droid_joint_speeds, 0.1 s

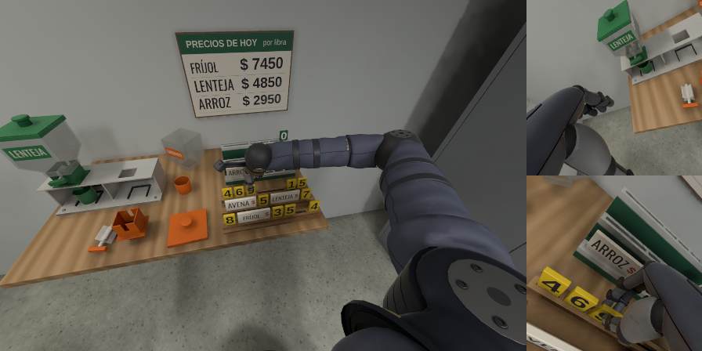R joints 85 54 -95 108 -133 74 -98, 576 -260 863, 0 0 -100, 94 -33 0, 3, tips 15 37 124, 24 55 125, 6 56 125, -10 40 63, -21 39 56. L joints -11 120 31 107 104 -65 33, 498 354 1146, 0 0 -100, -100 0 0, 96, tips 15 12 123, 21 -106 124, 4 -106 125, -13 -107 122, -28 -104 102. Torso joints 626. Base. Head -31 41. Camera 123 -43 1345, 65 -39 -65, -51 -86 0

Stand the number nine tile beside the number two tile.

[0.12, 0.03, 0.07, 0.05, 0.14, 0.11, -0.08, 1.00, 0.000, 0.000, 0.000, 0.000, 0.000, 0.000, 0.000, 0.000, 0.000, 0.000, 0.000, 0.000, 0.001, 0.010, -0.008, 0.01, 0.00, 0.00, 0.00, 0.00, 0.00, 0.00, 0.00, 0.000, 0.000, 0.000, 0.000, 0.000, 0.000, 0.000, 0.000, 0.000, 0.000, 0.000, 0.000, 0.000, 0.000, 0.000, 0.000, 0.000, 0.000, 0.00, 0.00, 0.00]
